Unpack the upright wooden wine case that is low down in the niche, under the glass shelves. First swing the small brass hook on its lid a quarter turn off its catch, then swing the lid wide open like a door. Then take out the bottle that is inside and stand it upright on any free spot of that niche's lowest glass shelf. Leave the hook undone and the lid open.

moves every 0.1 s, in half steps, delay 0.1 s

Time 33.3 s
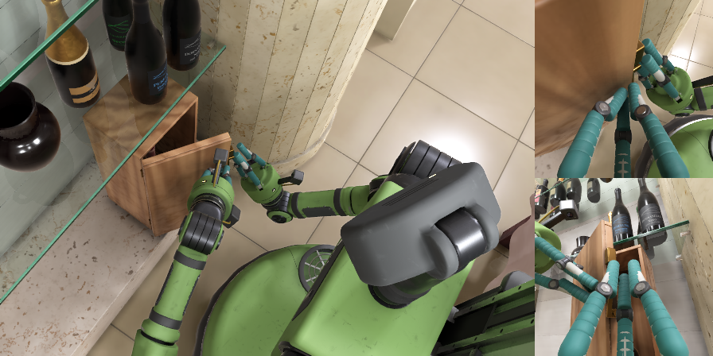C566 R521768377446418520561478576014e604769357 L512769366515559579592463510012e484754256

R519504517507494480500 L511490424500500496500
R493502532509488470500 L520514415500502494500
R460498548513484467500 L526536407500504492500
R428498547514480465500 L530552403500504494500
R413504530514478463500 L528554403498504494500
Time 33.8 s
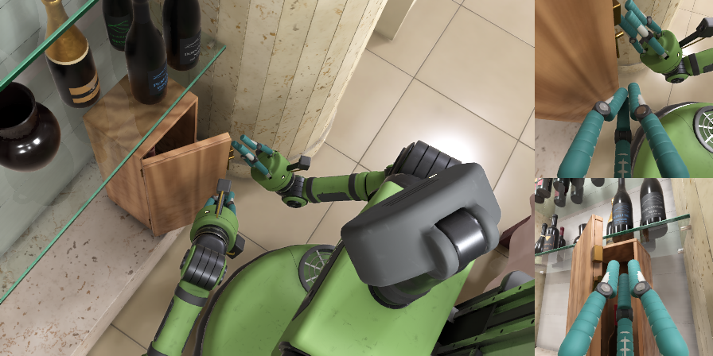C566 R522769384433427511551465578014e611764365 L516770349517559579591461509012e484754240

R414508506514476463500 L528556401498504494500e519482393
R424510489512476464500 L524554401496504494500e515470395
R460510458507476468500 L522554399498504496500e517460397
R495508430503478470500 L520550401498504496500
R526510405499480472500 L518542409498504496500
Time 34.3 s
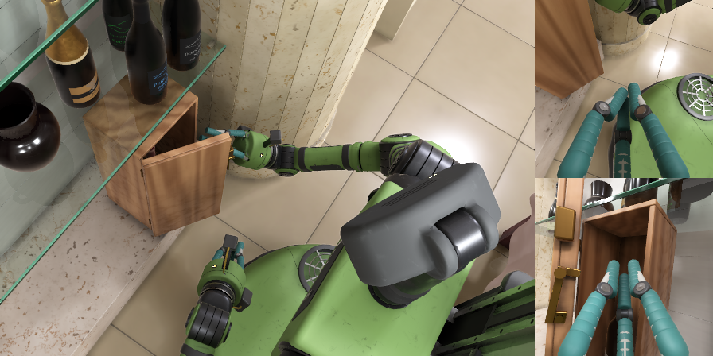C566 R505770385416447491525447581013e608759377 L522782326522559578590457507012e489750215

R537508394497480472500 L515532425
R531510387495478468500 L508518454
R521510385496478466500 L503510480
R503510384498480462500
R489512383500480460500
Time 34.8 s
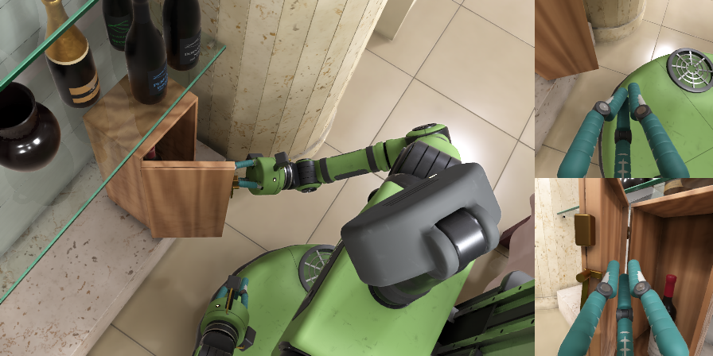C566 R511772361408468477498445584014e622752379 L525789312525559577589455506012e492742201

R471510387502482460500
R457512392504486458500
R438512403506490458500
R426512413510492456500
R411512426512494456500e422560455
